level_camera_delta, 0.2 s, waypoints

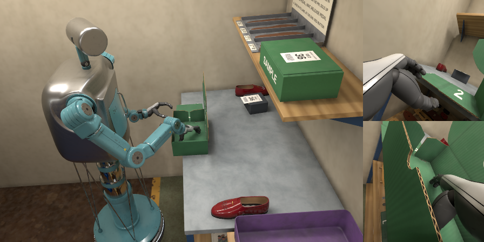R -52 1054 1229, 2 100 2, 71 -2 71, 96, tips 15 -37 106, 21 129 107, 4 131 108. L -171 1041 1514, 92 24 -31, -38 32 -87, 64, tips 15 -7 124, 21 -86 125, 4 -86 125. Base. Camera 1901, -5 60 80, 100 8 0

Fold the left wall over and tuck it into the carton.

R498509498499499501500t500504503i500500500m501491505 L499516499485489494499t500500500i500500500m500500500 B500500500
